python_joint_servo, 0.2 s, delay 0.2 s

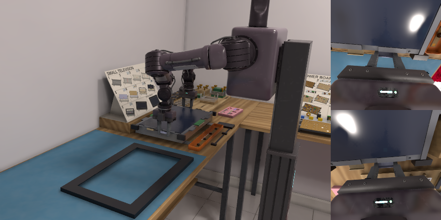R joints 85 47 -123 53 -57 18 12, 544 -474 24, 0 0 -100, 100 1 0, 40. L joints 80 8 -108 78 -69 -6 71, 460 0 27, -1 0 -100, -100 -1 1, 40. Torso joints 806. Base. Camera -223 1308 604, 44 -85 -29, -88 -47 3
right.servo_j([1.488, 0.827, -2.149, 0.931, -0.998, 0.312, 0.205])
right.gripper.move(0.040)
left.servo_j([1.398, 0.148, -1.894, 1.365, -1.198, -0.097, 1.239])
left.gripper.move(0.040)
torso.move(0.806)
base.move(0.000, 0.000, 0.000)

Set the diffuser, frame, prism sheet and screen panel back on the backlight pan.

right.servo_j([1.488, 0.826, -2.149, 0.928, -0.999, 0.315, 0.205])
right.gripper.move(0.056)
left.servo_j([1.399, 0.147, -1.894, 1.363, -1.199, -0.095, 1.237])
left.gripper.move(0.056)
